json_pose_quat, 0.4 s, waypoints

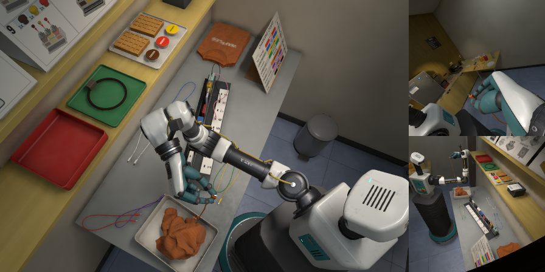R 284 -279 699, -53 74 -42, 81 58 0, 0, tips 15 39 124, 16 57 125, 7 45 66, -10 42 59, -21 41 53. Base. Camera 399 -161 1352, -27 -36 -89, -82 57 2
{"arm": {"position": [0.284, -0.279, 0.699], "rotation": [0.477, -0.385, -0.751, -0.246], "gripper": 0.000, "thumb": [0.015, 0.039, 0.124], "index": [0.016, 0.057, 0.125], "middle": [0.007, 0.045, 0.066], "ring": [-0.010, 0.042, 0.059], "little": [-0.021, 0.041, 0.053]}, "base": [0.000, 0.000, 0.000]}

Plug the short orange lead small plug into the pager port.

{"arm": {"thumb": [0.015, 0.043, 0.123], "index": [0.016, 0.053, 0.124]}}
